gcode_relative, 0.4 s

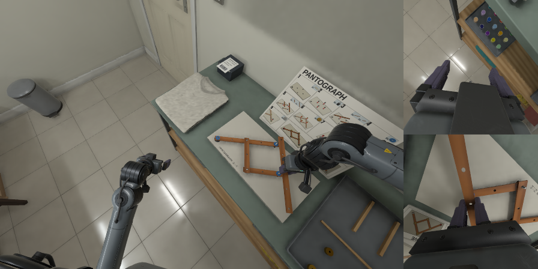R 428 -290 95, 0 0 -100, -11 99 0, 21. L 369 260 16, 47 2 -88, 1 -100 -2, 94. Base. Camera 220 14 719, 42 10 -90, 23 -97 0

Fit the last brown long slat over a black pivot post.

T1 G91 G1 X-0.4 Y-0.3 Z-24.0 A0.6 B-0.4 C0.5 S0.0
